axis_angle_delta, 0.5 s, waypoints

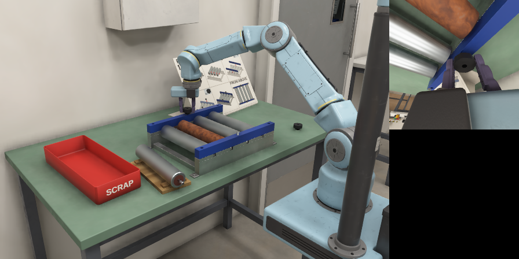R 663 82 110, 1 -1 -100, 68 73 0, 34. Base. Camera -399 951 589, 71 -59 -38, -64 -77 -1

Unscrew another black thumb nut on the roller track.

position: -0.3 0.2 -0.1; rotation: -0.02 0.01 -1.00 10.7; gripper: 4.5
base: 0.0 0.0 0.0
